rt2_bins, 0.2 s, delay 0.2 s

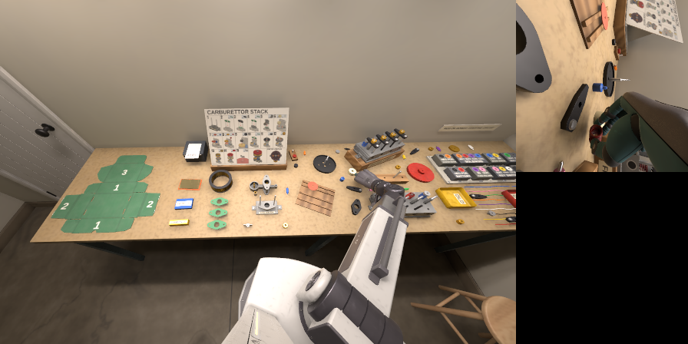R 694 -164 887, 67 -24 -70, 35 94 1, 15, tips 15 29 122, 24 62 123, 6 57 122, -8 28 65, -17 31 56. Base. Camera 22 195 1678, 54 20 -82, 34 -94 0

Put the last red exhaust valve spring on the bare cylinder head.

0 128 130 130 136 143 109 254 128 129 128 127 127 127 128 128 128 128 128 128 128 128 128 128 128 128
